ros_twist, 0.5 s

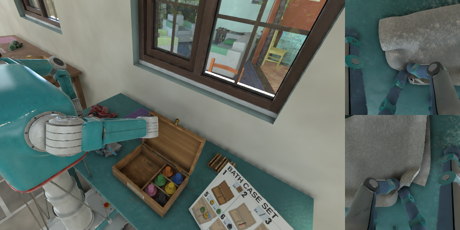R 233 -62 16, 5 4 -100, -84 -54 -6, 1, tips 0 -17 122, 82 0 119, 0 -2 123, -75 0 122. L 262 141 15, 5 -6 -100, 55 -83 8, 1, tips 0 18 122, 85 0 118, 0 4 122, -76 0 121. Base. Camera -80 -699 811, 67 42 -61, 59 -80 10

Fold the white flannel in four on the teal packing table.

right_twist: {linear: {x: 0.009, y: -0.006, z: 0.047}, angular: {x: 0.00, y: 0.00, z: 0.00}}
right_gripper: {position: 0.000}
right_thumb: {thumb_x: 0.000, thumb_y: 0.000, thumb_z: 0.000}
right_index: {index_x: 0.000, index_y: 0.000, index_z: 0.000}
right_middle: {middle_x: 0.000, middle_y: 0.000, middle_z: 0.000}
right_ring: {ring_x: 0.000, ring_y: 0.000, ring_z: 0.000}
left_twist: {linear: {x: 0.006, y: 0.002, z: 0.045}, angular: {x: 0.00, y: 0.00, z: 0.00}}
left_gripper: {position: 0.000}
left_thumb: {thumb_x: 0.000, thumb_y: 0.000, thumb_z: 0.000}
left_index: {index_x: 0.000, index_y: 0.000, index_z: 0.000}
left_middle: {middle_x: 0.000, middle_y: 0.000, middle_z: 0.000}
left_ring: {ring_x: 0.000, ring_y: 0.000, ring_z: 0.000}
cmd_vel: {linear: {x: 0.000, y: 0.000}, angular: {z: 0.000}}
